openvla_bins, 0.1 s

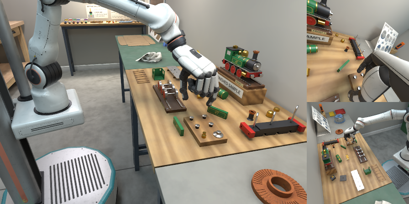R 159 -13 704, 1 88 47, 84 25 -48, 44, tips 22 21 177, 21 111 178, 9 62 105, -14 57 94, -30 55 85. Base. Camera 1260, 1 -88 -48

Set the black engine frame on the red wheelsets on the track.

128 128 128 128 128 128 83 128 128 128 128 128 128 128 128 128 128 128 128 128 128 128 129 127 128
